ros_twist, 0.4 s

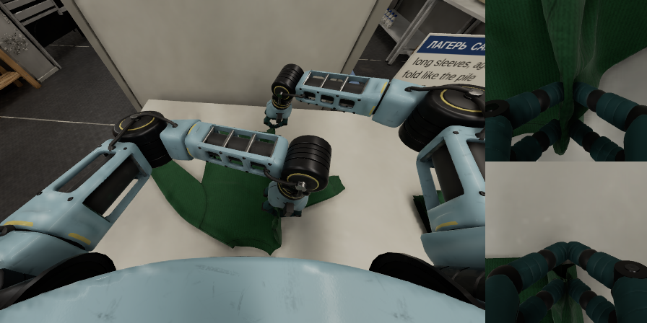R 603 -126 70, 34 -3 -94, -8 -100 0, 0, tips 19 -3 131, 19 6 132, -19 8 132, -19 -8 132. L 256 -99 92, 0 0 -100, -17 -99 0, 0, tips 18 10 129, 19 -6 127, -19 -8 129, -19 8 129. Base. Head 0 57. Camera 124 -1 527, 54 0 -84, 0 -100 0

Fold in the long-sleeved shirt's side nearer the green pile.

right_twist: {linear: {x: 0.007, y: -0.040, z: -0.009}, angular: {x: 0.00, y: 0.00, z: 0.00}}
right_gripper: {position: 0.000}
right_thumb: {thumb_x: 0.000, thumb_y: 0.000, thumb_z: 0.000}
right_index: {index_x: 0.000, index_y: 0.000, index_z: 0.000}
right_middle: {middle_x: 0.000, middle_y: 0.000, middle_z: 0.000}
right_ring: {ring_x: 0.000, ring_y: 0.000, ring_z: 0.000}
left_twist: {linear: {x: -0.011, y: -0.052, z: 0.002}, angular: {x: -0.02, y: 0.02, z: 0.11}}
left_gripper: {position: 0.000}
left_thumb: {thumb_x: 0.000, thumb_y: 0.000, thumb_z: 0.000}
left_index: {index_x: 0.000, index_y: 0.000, index_z: 0.000}
left_middle: {middle_x: 0.000, middle_y: 0.000, middle_z: 0.000}
left_ring: {ring_x: 0.000, ring_y: 0.000, ring_z: 0.000}
cmd_vel: {linear: {x: 0.000, y: 0.000}, angular: {z: 0.000}}
head: {pan: 0.00, tilt: 0.00}
